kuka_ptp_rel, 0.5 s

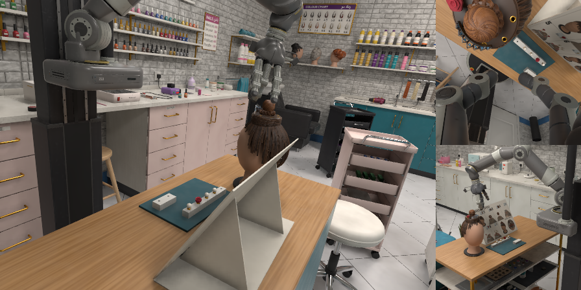R joints -34 40 -16 78 -19 90 45, 600 222 359, -17 -12 -98, 60 -80 0, 31, tips 0 -28 176, 30 124 157, 0 26 178, -30 125 157. Torso joints 869. Base. Camera 963 -597 454, -48 82 -30, 84 53 11

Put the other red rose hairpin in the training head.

PTP_REL {A1 4.81, A2 1.13, A3 -6.20, A4 13.39, A5 16.73, A6 -14.87, A7 23.33}
GRIP(30.9)
